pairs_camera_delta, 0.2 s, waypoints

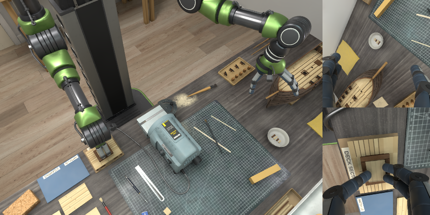R -241 173 934, 2 61 80, 59 63 -50, 20, tips 0 -17 143, 12 20 145, -12 20 146. L 408 -62 836, 37 71 60, -84 -3 55, 126, tips 0 75 145, 12 -74 147, -12 -74 147. Base. Camera 934, 0 -52 -85

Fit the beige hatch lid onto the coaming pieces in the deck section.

R: position x=+0 y=+0 z=+0 grip=+22 thumb thumb_x=+0 thumb_y=-13 thumb_z=+3 index index_x=+0 index_y=+10 index_z=+1 middle middle_x=+0 middle_y=+10 middle_z=+1 | L: position x=+0 y=+0 z=+0 | base forward=+0 left=+0 turn_left=+0.0
